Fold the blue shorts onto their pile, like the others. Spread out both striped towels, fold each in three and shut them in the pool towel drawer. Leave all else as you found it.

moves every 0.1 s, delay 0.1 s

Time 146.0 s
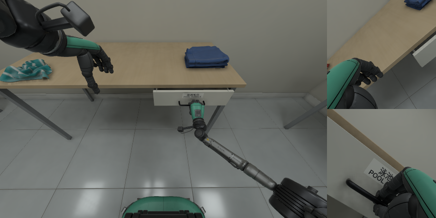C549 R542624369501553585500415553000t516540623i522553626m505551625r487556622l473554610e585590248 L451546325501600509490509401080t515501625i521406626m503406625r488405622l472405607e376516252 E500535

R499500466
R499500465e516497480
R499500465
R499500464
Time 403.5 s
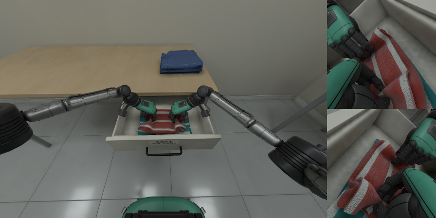C549 R517622341499600500400499500008t516538623i522561625m504562625r487557622l473559609e586572274 L480623341502600500400502501001t515463623i516440625m507455564r490458557l478459551e403550284 E500535

R503501500t499488501i499506500m500506500r500509500l500509500 L498501500t500511501i499492501m500501509r500502508l501502507
R503501500t499492502i500503500m500503501r500503500l500503500 L497501500t500506500i499496500r500501505
R503501500t500488501i500508500m500508501r500506500l500506500 L496500500t500510500i499491500r500500502
R503500500t500493500i500505500m500505501r500503500l500503500 L497500500t501503500i500496500r500500501l500500501
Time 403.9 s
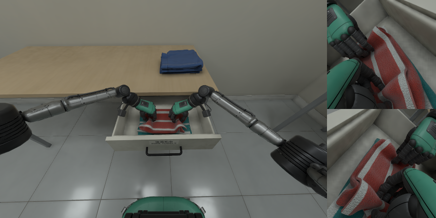C549 R518622341499600500400499500022t515528624i521565625m504566625r487566622l473568609e587571273 L479623341502600500400502501011t515472624i515435626m507457573r490460565l479461558e403549283 E500535

R503500500t500492500i500509500m500509500r500506500l500506500 L497500500t501505500i500491500r500500501
R503500500t500500499i500505500m500504500r500502500l500502500 L497500500t500501500i500494500
R504500500t500498500i500508500m500507500r500505500l500505500 L496500500t500504500i500491499
R504500500i500506500m500506500r501504500l500504500 L497500500
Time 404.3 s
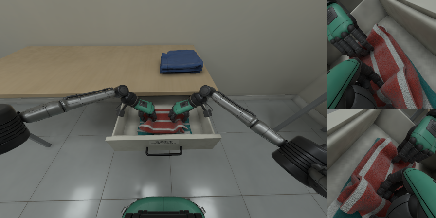C549 R520622341499600500400499501038t515521624i521574625m504574625r487571622l473573609e588571273 L477623341502600500400502501021t515477624i515426625m507456574r490460566l479461559e402550283 E500535

R503500500t500496500i500507499m501507499r501506500l500506500 L497500500t500505500i500492499
R503500500t500496500i500505499r500504500 L497500500t500505500i500493500
R503500500t500495500i500505500m500505500r500504500l500504500 L496500500t500505500i500494500
R503499500t500495500i500505500m500505500r500504500l500504500 L497499500t500505500i500495501
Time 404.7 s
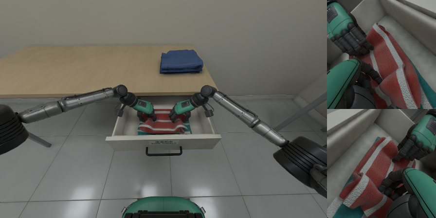C549 R521622341499600500400499501048t515518624i521581624m505581625r488577622l473579609e588571273 L476623341502600500400502501029t515482624i515419624m507456574r490460566l479461559e401550282 E500535

R503499500t500496500i500504500m500504500r500504500l500504500 L497499500t500504500i500496501
Rt500496500i500503500m500503500r500504500l500504500 L498500500t500504500i500496501e499496500
R502500500t500496500i500499501m500500501r500504500l500503500 L498500500t500504500
R502500500t500496500i500500501m500500501r500504500l500504500 L498500500t500505500i499496500
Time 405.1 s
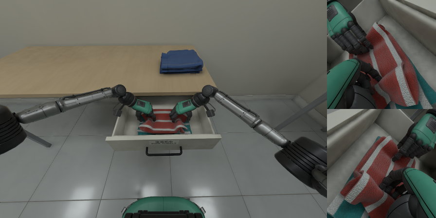C549 R522622341499600500400499501059t515512624i521586625m504586625r488582622l473584609e589571272 L475623341502600500400502501038t515488624i515413625m507456574r490460566l479461559e401549282 E500535

R502500499t500496500r500504500l500501500 L498500500
R502500499l500501500 Li500499500
Rm499500500l500501500 L499500500
Li500502500
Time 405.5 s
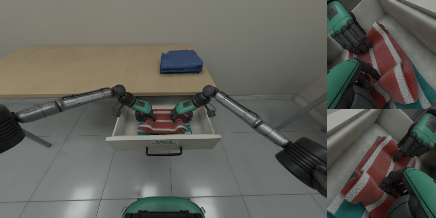C549 R523622341499600500400499501063t514508624i521586626m504586626r488586622l473587609e589571272 L474623341502600500400502501044t515492624i515410625m507456574r490460566l479461559e401549282 E500535

hold
Li500503500
hold
R500499500t500502500i500497500m500498500r500498500l500498500 L500499500t500498500i500503500
R499496500t501505500i500498500m500499500r500494500l500495500 L501496500t500497500i500504500
R498493499t501512500i500495500m500497500 L501493500t501489500i501511500m500500498r500500498l500500498
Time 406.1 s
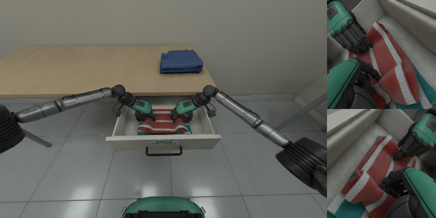C549 R523622341499600500400499501062t515508624i521585626m504585626r488585622l473586609e589571272 L474623341502600500400502501042t515491624i515413625m507456574r490460566l479461559e401549282 E500535

R497490498t500501500i501500500m500499500r500497500 L502490500t500497500i500505500m500500501r500500501l501500500
R497489498t500507499i500495499m500496499r500496500l499496500 L503489500t500495500i500505500m499500500r500500501
R497491498t500499500i500498500m500497500r500499500l499499500 L503490500t500487498i501513498m500500498r500500498l500499499
R497493498t500503500m500499500r500497500l500497500 L503493500t500498500i500503500m500500501r500500501l500500501
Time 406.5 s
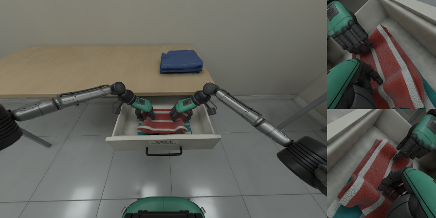C549 R522618340499600500400499501050t515516624i521581625m504582625r488579622l473581609e590570272 L475619341502600500400502501031t515485624i515421625m506456573r490460566l479461559e400547282 E500535

R496495498t501512499i500494500m500496500r500496500l500497500 L503495500t500496500i500506500m500500501r500500499l500500501
R496497499t500504500i500495500m500495500l500496500 L504497500t500504501i500498501m500500502r500500501
R496499498i500495500m500495500r500497500 L505498500t500497500i500504500m500500499l500500499
R496499498t499499500i500495500m500495500r500496500l500496500 L505498500t500498500i500501500m500500501l501500500
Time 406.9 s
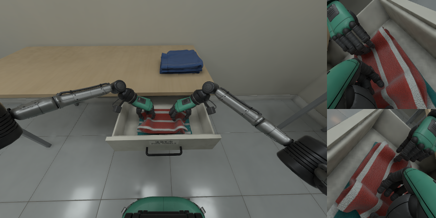C549 R520616339499600500400499501040t516522624i521575625m504577625r488575622l472577609e590570273 L477617341502600500400502501023t515480624i516427625m506456574r490460566l479461560e401546283 E500535

R496498498i500496500m500495500 L505498500t500496499i500504499m499500500l500500499
R496498498t500505500m500499500r500495500l500495500 L505498499t501491498i501509498m500500498r500500498l500500498
R497499499t501514497i500494499m500497499 L505498499t500499500i499500500m500500501r500500501l500500501
R497500499t500502500i500495500m500495500r500495500l500495500 L504499500t500494499i500506499m500500499r500500499l500500499
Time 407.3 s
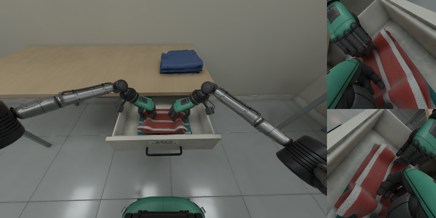C549 R519616339499600500400499500030t515527624i521570625m504573625r488570622l473572609e589570273 L479616341502600500400502501013t516473623i516434624m506457573r490460565l479461558e401546283 E500535

R498499499t500500501 L503499500t499502501i499498501m500500502r500500501l500500501
R499500499m500496501r500499500l500498500 L502500500t500500501i500500501m500500501
R500502499t500504500i500497500m500499500r500496500l500496500 L501502500t500492498i501508498m500500499r500500499l500500499
R500504500t500499500i500501500r500501500l500501500 L500504500t500497500i500503500m500499500r500500501l501500500
